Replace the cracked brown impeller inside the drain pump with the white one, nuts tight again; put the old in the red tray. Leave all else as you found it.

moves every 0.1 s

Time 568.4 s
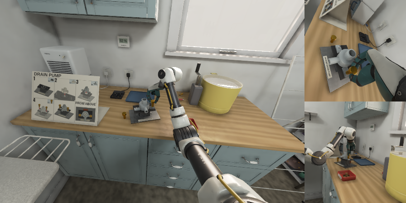C533 R511595400500600501414499551021t515528624i524564625m507563625r490540562l479540556e547594327 E468528

R499498499499545500500r500500497l500500498
R499498498500559500500
R499498498501562500500t501515496i499493498m499493497r500501497l500501498
R499498499500561499500t501517495l500501498
R499498499500561499500t502518495i499492498m499492497r500501498l500501498
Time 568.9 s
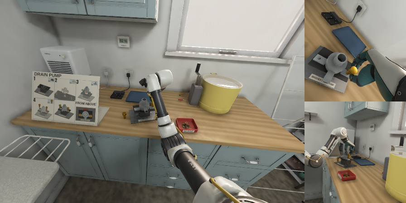C533 R511595400499600500486500599020t515528624i523564625m506563625r490541558l478541553e532602322 E468528

R499498499500562499500i499493498r500501498l500501498
R500498499500564499500
R500498499500556499500t501509498i499497499m500496499r500501500l500501500
R499498499500539498500t500501500i500501500m501500500r500499501l500499501
R500498499500508499500t500498500i500503500m500502500l500499501
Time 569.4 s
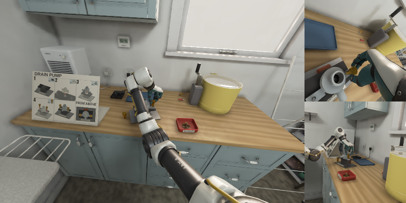C533 R512595400500600500571500571021t513527624i523564625m506563625r490542557l478542551e514593321 E468528

R500498499500472500500t501496500i500505500m500504500
R500499499500447500500
R500498498500438499500m500503500
R500497498500437499500m500503500r500500502l501500502
R499497498500438500500t501500500i500501500l501499504
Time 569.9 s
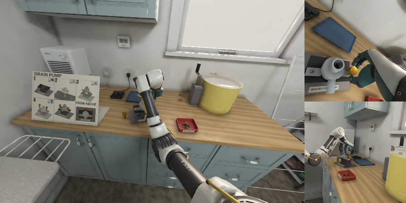C533 R512595400500600500504500600030t514523624i523568625m506568625r490540558l478541552e527601321 E468528

R499498498500438500500t501506500i500496500m500495500r500500508l501498507
R499498498500439501500m500495500
R500498498500442501500m500495500
R500497498500455501500t500499500i500496500m500496500
R500497499500474501500t500504499i500498500m500498500
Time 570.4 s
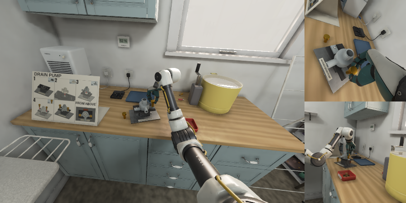C533 R511595400501600500421501561023t515527625i524566625m506564626r491540566l479539559e546596327 E468528

R499498498500510501500t500511497i499495498m500496498r500500498l500501498
R499498498500542501500t501519495i499492498m500494497r500500497l501500497
R499498498500559501500t502519494i499492497m500493496
R499497499500562500500i499491498m500492497r500500497l501500497
R499497499500562500500t504518495r499500497
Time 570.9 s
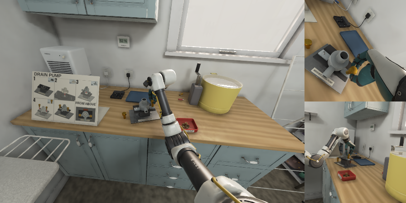C533 R511595400500600500458500591020t514529624i524564625m506563625r491540563l479539557e536601323 E468528

R499497499501561499500l500500498
R499497499500562499500r500500497l500500498
R499498499500564499500
R499497499501555499500t502509498i499496499m500497499r500500499
R498497499501538499500t501500500i500501500m500501500r500500502l500500501
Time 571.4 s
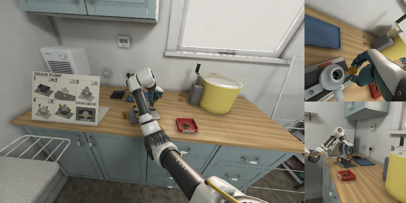C533 R512595400499600500563500578020t514528624i524563625m506562625r490540559l479539553e515595320 E468528

R499497500500505499500t501498500i500503500m500502500r500500502
R499498500500469500500t501496500i500505500m500504500
R500498499500445500500t501496500m500503500
R500498498500438500500i500503500m500503500
R500497498501437499500t500499500m500503500r499500501l501500502
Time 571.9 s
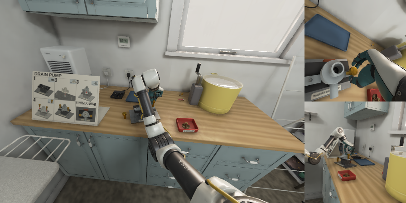C533 R512595400500600500523500597030t514523624i524569625m506567625r491540561l479539555e523600320 E468528

R500498498501438500500t501501500i500501500r500500502l500500503
R500497498500439500500t501506500i500495500m500495500r500500505l500500505
R499497498499439500500i500495500m500495500
R499497498500443501500t500505500i500495500m500495500
R500497498500457502500t500501500i500499500m500500499
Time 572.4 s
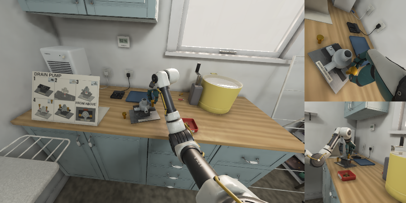C533 R511595400501600500429501570023t515526625i524565626m506564625r490540566l479539560e544597326 E468528

R500497499t500508498i499497499m500497499r500500499l500500499
R499498499499514501500t501515496i499493498m500494498r500500497l501500497
R499498499500545500500t501519494i499491497m500492497
R499498498500560500500r500500497
R499498499501561500500t502519494i499491497m499492497r500500497l501500497
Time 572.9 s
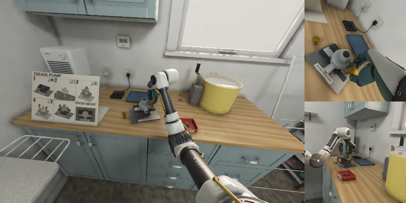C533 R511595400500600500451500587020t514529624i524564625m507563625r490540563l479539557e540600324 E468528

R499498499500561500500
R499498499500561500500t504519495r500500497
R499498499500563500500i498492498r500500497l500500498
R499498499500565499500t504517495i498493498m500493498
R499497499500554498500t502508498i499497499m500497499r499500500
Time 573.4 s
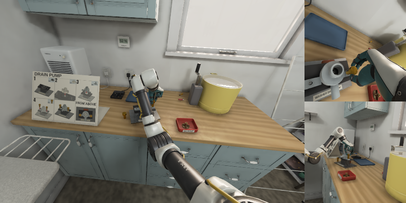C533 R512595400499600499550501587019t513528624i524563625m506562625r491540559l479539553e518597320 E468528

R499497499501536498500t500499500i501500500m500501500r500500502l500500501
R500498499501501499500t500498500i501503500m500503500
R500498499500466500500t501496500i501505500m500504500
R501498499500444500500i500504500
R500497498500437500500
